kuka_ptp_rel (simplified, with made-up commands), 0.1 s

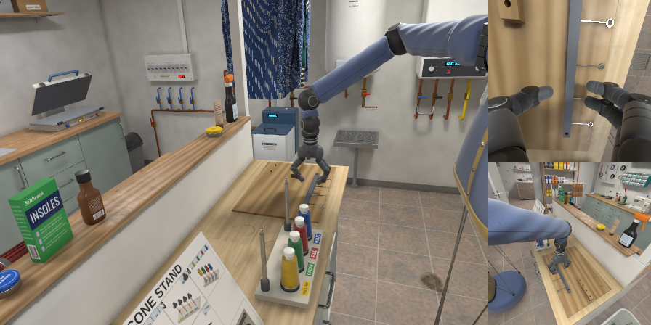R joints 92 70 -120 105 -63 -7 -56, 612 -558 920, -1 0 -100, -100 1 1, 54, tips 0 -39 165, 15 37 166, -15 37 166. Torso joints 891. Base. Camera 376 784 1600, 35 -85 -39, -94 -35 -7

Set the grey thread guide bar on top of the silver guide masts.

GRIP(56.6)
